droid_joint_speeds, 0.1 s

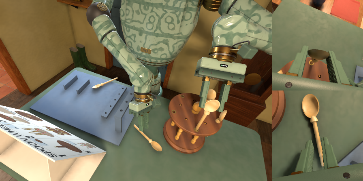R joints 79 -13 -122 59 -125 46 11, 488 142 42, 36 27 -89, 89 -39 24, 17. L joints 56 64 -53 126 72 -100 -84, 495 318 279, 66 12 -74, 18 -98 0, 36. Torso joints 468. Camera 833 224 581, -68 -25 -69, -41 91 6

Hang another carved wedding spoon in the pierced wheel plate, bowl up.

[-0.23, -0.11, 0.08, -0.44, 0.09, -0.08, -0.33, 0.85, -0.42, -0.03, -0.15, -0.11, -0.67, 0.48, -0.06, 0.76, 0.000]
